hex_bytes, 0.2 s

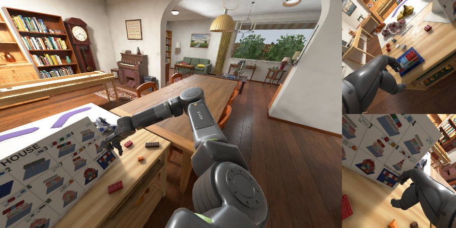R -278 503 424, 0 100 -1, -89 1 45, 54, tips 15 12 124, 23 81 126, 6 82 125, -10 40 66, -22 39 59. L -519 482 -274, 0 100 0, 80 0 -61, 42, tips 15 -18 124, 24 -75 125, 7 -75 126, -10 -41 66, -21 -39 60. Base. Head -58 30. Camera 614, 2 52 86, 100 -4 0

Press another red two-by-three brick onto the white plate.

5F78E886080280787C6F08008008008008008008008008008008008008008008008008008008008008008FE800800800800800800800800800800800800800800800800800800800800
